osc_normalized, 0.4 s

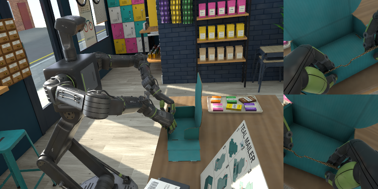R 507 -55 878, -1 34 -94, 100 5 1, 7, tips 13 40 122, 20 62 125, 4 61 123, -13 60 122, -28 60 109. L 496 56 878, 1 -37 -93, -100 1 -2, 0, tips 17 -44 122, 22 -56 125, 4 -56 124, -12 -54 121, -27 -54 109. Base. Camera 661 -1069 1523, -24 89 -40, 97 20 -12

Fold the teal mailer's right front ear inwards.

[0.025, -0.037, 0.000, 0.000, 0.000, 0.000, 0.41, 0.009, -0.102, 0.018, 0.008, 0.070, 0.001, 0.000, 0.051, 0.006, 0.005, 0.050, -0.004, -0.007, 0.071, 0.000, 0.000, 0.000, 0.000, 0.000, 0.000, 0.000, 1.00, 0.000, 0.000, 0.000, 0.000, 0.000, 0.000, 0.000, 0.000, 0.000, 0.000, 0.000, 0.000, 0.000, 0.000, 0.000, 0.000, 0.000, 0.000]
